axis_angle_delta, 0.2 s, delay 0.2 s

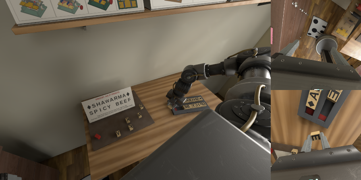R 355 -515 83, 10 2 -99, -97 -20 -10, 29. L 399 345 204, 0 0 -100, 0 -100 0, 110. Base. Head -35 47. Camera 115 -46 743, 56 -39 -73, -57 -82 0

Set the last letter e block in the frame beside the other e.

right position: -3.4 -7.9 -0.7; rotation: 0.00 -0.06 -1.00 32.4; gripper: 1.9
left position: 0.0 0.0 0.0
base: 0.0 0.0 0.0
